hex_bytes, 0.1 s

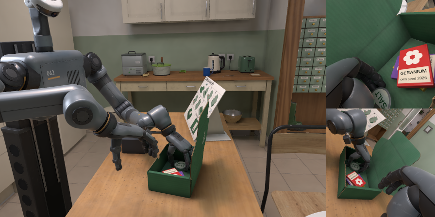R -94 330 595, 13 99 7, 80 -15 58, 83, tips 17 -2 124, 28 96 125, 6 98 125, -17 96 121. L 54 503 830, 0 100 0, -86 0 51, 50, tips 17 -11 124, 26 -75 125, 6 -81 125, -15 -72 121. Base. Camera 522, -1 30 95, 100 3 0

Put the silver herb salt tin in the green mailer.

7F983F7F97EC7E879134B8007A07F48008157F38008008008008008008017FB7348008008006FA8008008008017ED7FF8007EE7FF800800800800800800
